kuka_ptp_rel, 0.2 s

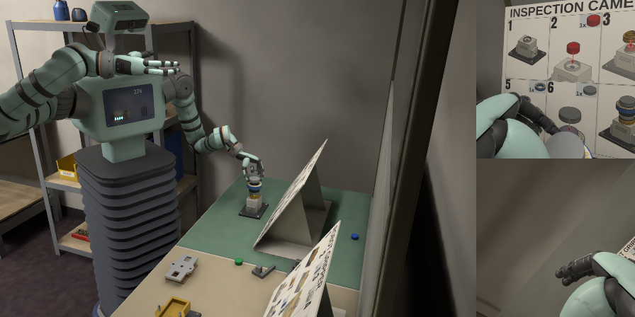R joints 70 64 -29 103 -87 45 -97, 492 -92 1462, -10 99 5, 97 11 -22, 81, tips 13 -10 103, 18 89 104, 3 90 105. L joints -8 20 -3 132 21 -94 117, 399 312 984, 54 -29 -79, -44 -90 3, 23, tips 13 -13 104, 13 -61 105, 5 -38 54. Torso joints 366. Base. Camera 1325 -565 1589, -70 60 -38, 65 76 0

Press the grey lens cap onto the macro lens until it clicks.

L: PTP_REL {A1 -0.33, A2 0.04, A3 -0.24, A4 -0.24, A5 -0.52, A6 0.72, A7 -0.01}
L: GRIP(8.6)
